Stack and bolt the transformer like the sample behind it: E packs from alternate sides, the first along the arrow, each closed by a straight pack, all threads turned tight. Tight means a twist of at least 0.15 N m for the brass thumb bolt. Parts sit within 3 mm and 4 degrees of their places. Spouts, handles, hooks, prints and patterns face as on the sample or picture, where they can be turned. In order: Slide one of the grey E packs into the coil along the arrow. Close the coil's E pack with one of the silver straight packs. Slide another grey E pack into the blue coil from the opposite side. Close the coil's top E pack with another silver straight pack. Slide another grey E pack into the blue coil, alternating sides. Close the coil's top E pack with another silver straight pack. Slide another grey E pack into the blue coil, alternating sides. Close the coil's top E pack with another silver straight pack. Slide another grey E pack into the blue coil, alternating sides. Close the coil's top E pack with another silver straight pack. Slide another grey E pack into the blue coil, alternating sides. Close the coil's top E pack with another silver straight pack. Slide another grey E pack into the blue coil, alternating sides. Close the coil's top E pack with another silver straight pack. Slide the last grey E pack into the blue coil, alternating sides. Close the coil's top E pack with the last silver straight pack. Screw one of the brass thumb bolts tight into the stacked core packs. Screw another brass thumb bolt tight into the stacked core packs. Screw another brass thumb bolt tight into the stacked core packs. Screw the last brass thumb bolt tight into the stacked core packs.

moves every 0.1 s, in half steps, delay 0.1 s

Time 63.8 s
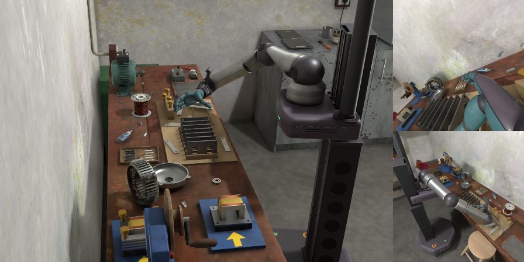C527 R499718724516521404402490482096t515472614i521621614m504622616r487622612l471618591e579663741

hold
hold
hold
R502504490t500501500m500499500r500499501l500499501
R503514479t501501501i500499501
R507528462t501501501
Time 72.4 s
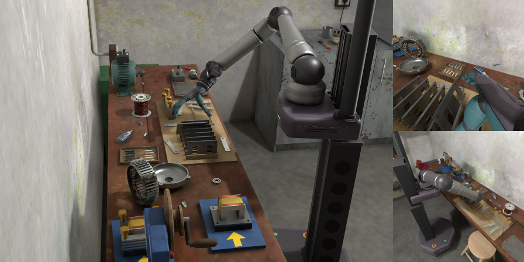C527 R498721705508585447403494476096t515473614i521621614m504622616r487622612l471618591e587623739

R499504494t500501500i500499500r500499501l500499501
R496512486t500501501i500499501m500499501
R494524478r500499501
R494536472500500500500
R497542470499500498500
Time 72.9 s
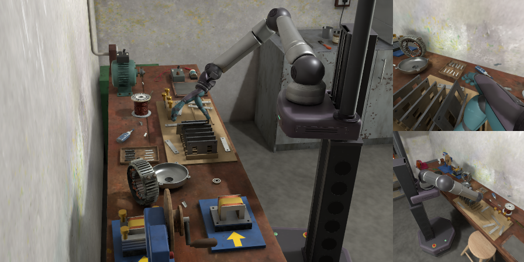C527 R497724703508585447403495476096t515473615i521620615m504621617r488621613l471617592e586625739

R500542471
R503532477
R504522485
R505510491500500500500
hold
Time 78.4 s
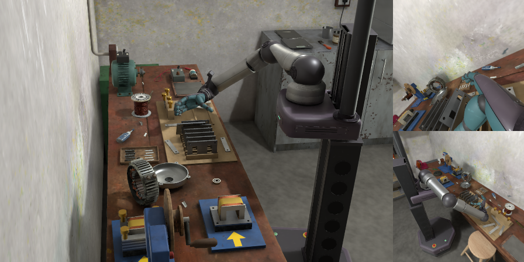C527 R500718715515518403402490483096t515473614i521621615m504621615r488622612l471619591e583660742

hold
R503514479i500499501m500501500r500499501l500499501
R506530460503498501500t500504502i500497501m499500500
R507542448504498500500t500501501i500499501m500499501
R508546450507498501500m500499501
R507546462i500501500
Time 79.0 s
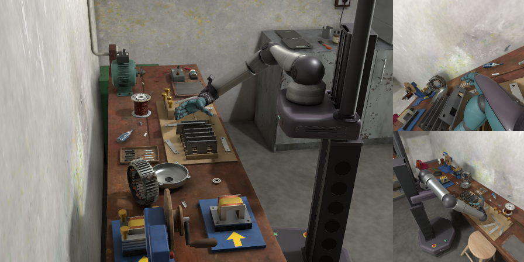C527 R501722710516518403402490482096t515475615i521619616m504621616r488621613l471618592e583662742

R505544473504498500500
R503528488
R502512495
R501502497
Rt500502501i500493504m500494504r500494504l501494505
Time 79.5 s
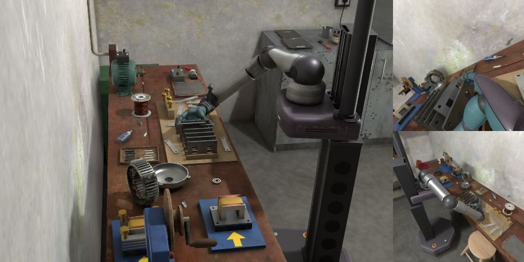C527 R502731705517521404402491481096t515474615i521620616m504621616r488621613l471618592e582666741

Rt500511506m500489507r500489507l501489508
Ri500496503m500492505r500492505l500494505
Rt500504502i500499500m500503498r500497502
Rt500502500i500495502m500505496
R502498499
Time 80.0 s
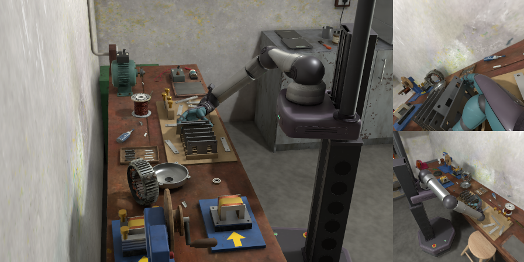C527 R502731705517521404402491481096t515478618i521618618m504613621r488612619l472610598e582666741

R502496499t501504502i500492504m500497501r500496502l500497502
R503486501t501505502r500497502
R503478501t501507503i500493503
R502480499t501508503m500498501
R502488499t501509503i500494502r500499500l500499501
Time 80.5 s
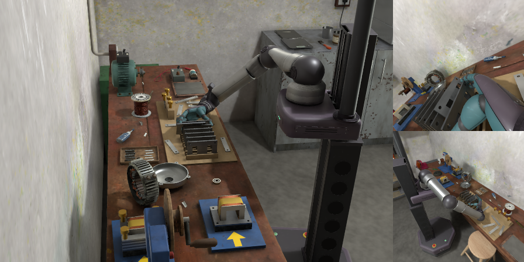C527 R502729705516521404402491481096t514479618i521613620m504614620r488610620l471607600e582665741

Rt501511503i500495502m500498501r500496501l500498501
Rt501510503i500496502m500497502
Rm500495502l500499501
R501496497i500498501m500494502
R502488499r502493502
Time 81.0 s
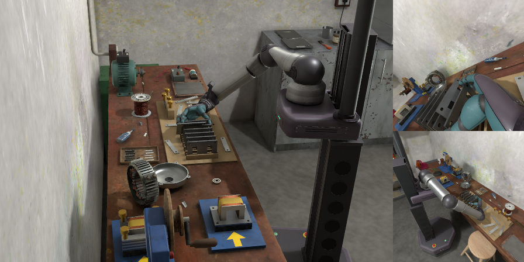C527 R502728706517521404402491481096t514486621i521605623m504614621r486613619l471606601e582664741

R501478502t499506501
R500470504t498502500i500502499m501496501r503495502
R501470502t498499499i500503499m501497501
R501478502t499498499i500504499m501498501
Rm501497501r502493502
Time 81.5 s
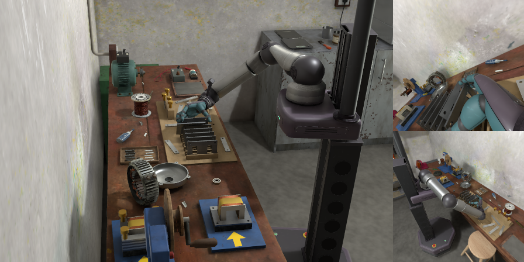C527 R502724706517521404402491481096t513485620i521606623m504614621r486613619l471605602e583661742

Rt502506502i500498501m500497501
Rt502510503i500496501m500497500
Rt502511503i500495501m500495501l500499501
R502496499i500496501r502493502
R501492502t498505501i500499501m500495502r502494502
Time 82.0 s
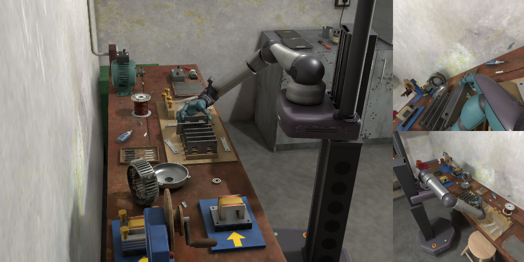C527 R502723706517521404402491481096t514486621i521604624m504614621r487613619l471605602e583660742

R501488506t497502500i500502500
R498484519503502501500t497500499i500503499m501496501r502494502
R494484534505502502500t499499500i500503499
R487488548511502504500t501499500i500503499m501497501r501495501
R482494552518502505500t503504502i500501500m500497501r501494502
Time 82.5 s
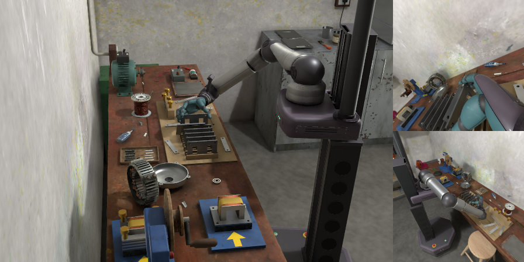C527 R501721709516522404402491481096t512483620i521605624m504613622r487612619l471604602e583659742

R480498553523502507500t503511503i500497501m500497501r501496501
R482498548524500509500t502513503i500495501
R485498540519500507500t500510502m500495501r502494502
R490498527512500503500t498505501i500499500m501495501r502494502
R495498513t497501499i500503499m501495501
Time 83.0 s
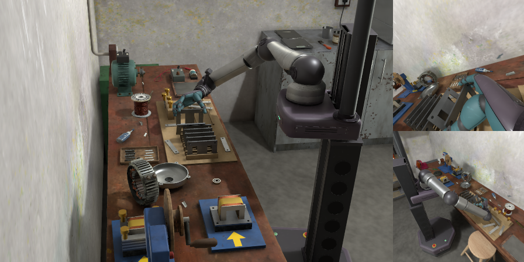C527 R497721721514537408403488481096t515487622i521602624m504615622r486614618l471604602e579657741

Rt498499499i500504499m501496501r502494502
Rt500499499i500504499r502495502
Rt501499500i500503499m500498501r502496501
Rt502504501i500499500m500497500r502495502
R502498499503500501500t502510503i500496501m500497501r502495502
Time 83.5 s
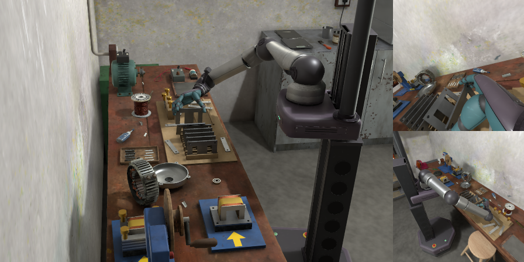C527 R496721723514539409403489480096t513483620i521607623m504612622r487612619l471604602e578657741

R501502497512498501500t501512504m500496501
R499506494522496501500t500510503i500497501r501493502
R500512487531496501500t499511504i500496503m500492503r501492502l501497502
R502520479537498503500t499508503i500498502m500494503r500493502
R504524476541498503500t499506502i500500501m500495502r499494502
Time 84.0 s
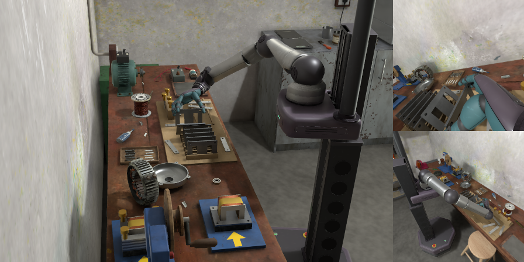C527 R495723722515549414403490478096t515485621i521602625m504612622r488613619l472603603e578653741

R506526475544500504500t498506501i500502499m500498500r499496501
R507528477546500505500t497505501r499497501
R506530480546502505500
R504530485546502505500t495505501i495499500
R504530489546504503500t497509502m499496501r499498501
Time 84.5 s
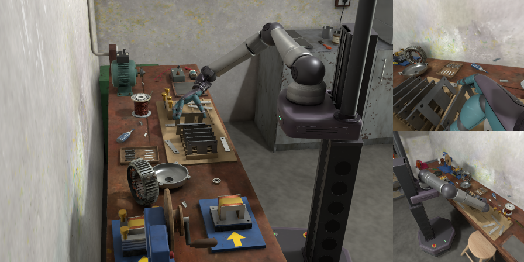C527 R496727717512574434404492473096t518484621i527604625m505610623r488612619l472601604e581639741

R503530492546504503500i494499500
R505530496547506502500
R504530498548506504500
R503530503546506505500
R502532508545506506500i492497501m499495502r500497501
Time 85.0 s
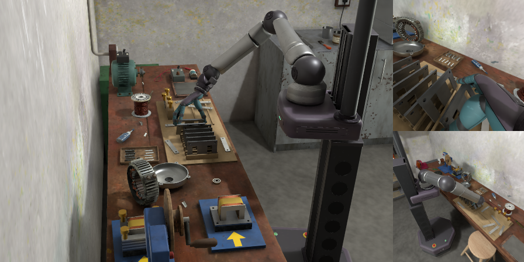C527 R497732713508593463405497470096t521485622i529605624m505611623r488613619l472601604e582626739

R501532513545508506500t495508502
R501530517545508508500
R502534519545506508500
R503536521546506505500t495510502i493493502m500493501
R500528509545502506500i496495502
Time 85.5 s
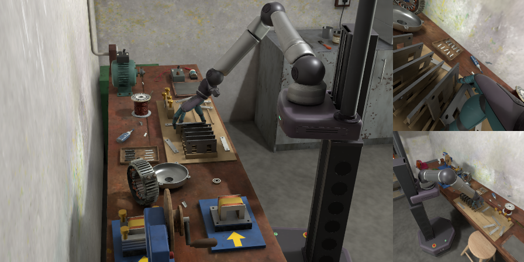C527 R497737715502600497404501472096t522485622i526607624m503613623r487612619l472601604e577618735

R500516500543500507500t492510502i498499500
R502520499536500507500t493507502i498500500m502497501
R503520501525498506500t497503501i499500500m501499501r500499500
R504518505512498508500t501500500i500501500m500502500r500502499l500501500
Rt501499499i500504499m500504498r500504498l500502499
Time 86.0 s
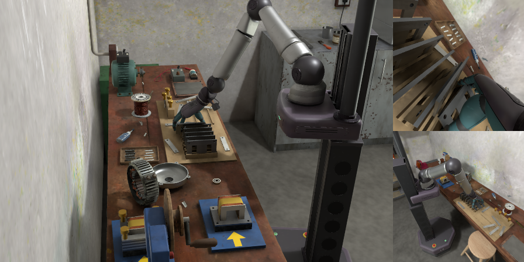C527 R496740716501597526404508475096t522482621i524604625m502611624r487610620l472601604e562609723

Rt500497497i500506497m500505496r500506496l500504497
Rt497492494i499514492m501508492r500507495l500514490
Rt494491494i498514492m501505496l499513490
Rt493493494i497512491m501502498
Rt492496496i498506495m501500501
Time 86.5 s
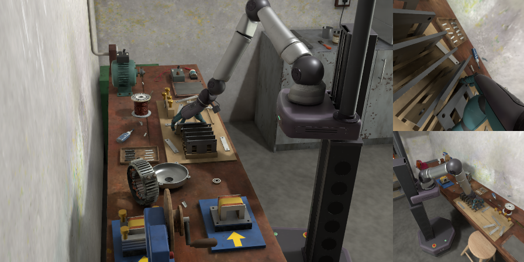C527 R496741717499596528404507474096t520475615i523613621m503619617r487618614l473611597e562610724

Rt495499498
R502498499i500500499
R502484499t502504503i500499500
R502466499500500500500t503504504
R502442499m500499500
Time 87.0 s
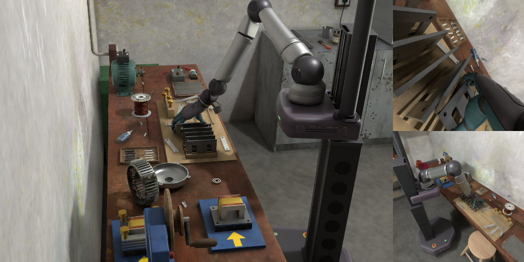C527 R497741717497596528404505474096t512472613i521618616m504619618r487619614l472613596e564611726

R501426497
R501416497
R501420497
R502444499
hold
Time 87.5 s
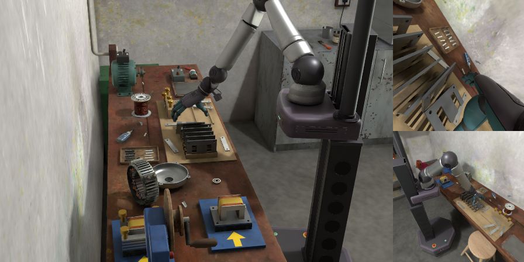C527 R496726717497596528404505474096t515475616i521618616m504619618r487619614l472613596e569598719

hold
hold
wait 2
Rt501501500i500499501m500499500
Rt500503502i498496503m500483503r500491503
Rt503507505i496492506m501447492r500457502l501481509
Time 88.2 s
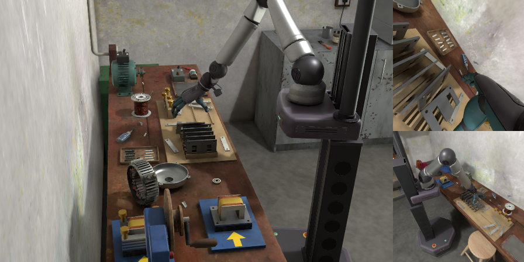C527 R496723717498596528404505474096t515475616i521618617m504617618r487619614l472613596e570595717

Rt501510506i495490506m502434470r502428478l504444504
Rt500510505i496491504m502449457r503437453l507429477
Ri498494502m502478471l505452455
Rt499503501m501495488l503483462
Rm500499494l501499486
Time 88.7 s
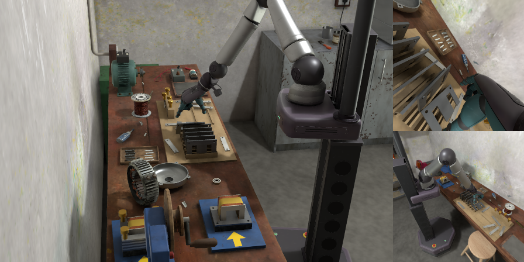C527 R496723717498596528404505474073t516488623i515606623m506544580r490540573l478539569e570595717

Rr500500494l501500495
Rm500499496r500500498l500500498
Rr500500498l500500498
Rr500500498
R502498499500498500500t500511502i500490502
R502498499498484501500t500517500i500482497
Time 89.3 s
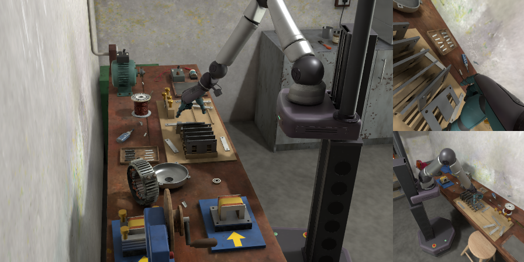C527 R496723717498596528404505474071t515488623i515605624m506543574r490540567l479539560e570595717

R502500499497468499500t500516497i500483496
R503500501496444500500t500512491i500486486
R503500505495424498500t501512484i501489486
R504498509495414498500t500509488i500497492
R504498509495410498500t500505492i501497496e557600566
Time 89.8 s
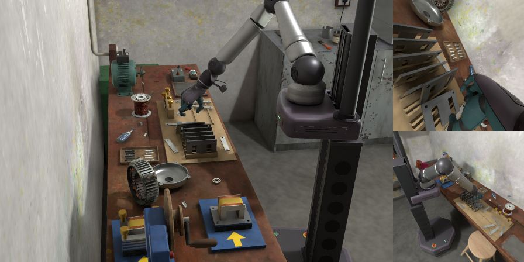C527 R496723717489597523420505441033t517513612i516578610m506543574r490540566l479539560e580604728

R503498505494408496500t499501500i500499500l500500499
R502500504494408496500t500503500i501495498m500500498r500501498l500501498
R502500504495410494500t500501500i499500500m500501500r500501500l500501500
R502500504495410494500t500505497i500496498m500500499r500500499l500500499
R501498502497410493500t500500498i500501499m500500501r500500501l500500501
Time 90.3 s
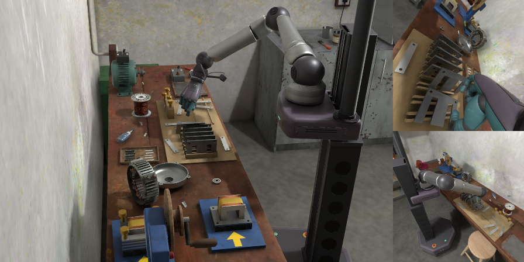C527 R496723718481598508477504403027t516517608i516576608m506544573r490541565l479539559e585624739

R501498502498408492500
R500500500500408491500m500500501r500500501
R500500500502408490500
R500500500503410492500
R500498500503410492500
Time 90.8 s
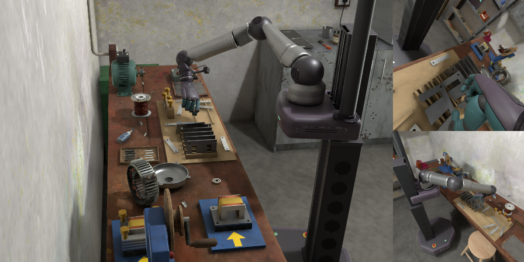C527 R496723719486599495546502411028t516517606i516576607m506544574r490540566l478539560e568633736

R498498501506410493500
R497498499506408493500
R497500499506408495500e437502459
R497500499506410495500e452506467
R499500498507424497500e483544497
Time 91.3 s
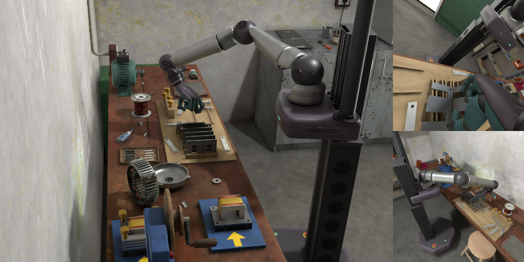C527 R496723719495599491593501463028t516517606i516576607m506544574r490540566l478539560e552635727

R499500498505442497500e509592520
R500500500504468500500e520586524
R501498502
hold
hold
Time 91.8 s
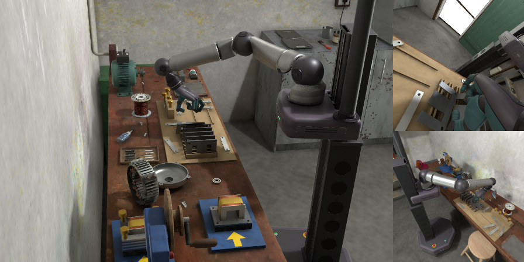C527 R495724719499600493600501495028t516517606i516576607m506544574r490540566l478539560e552648729

R502498499500500500500
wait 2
R502508499
R501518497e497520499
R501534497
R501544497e499548498
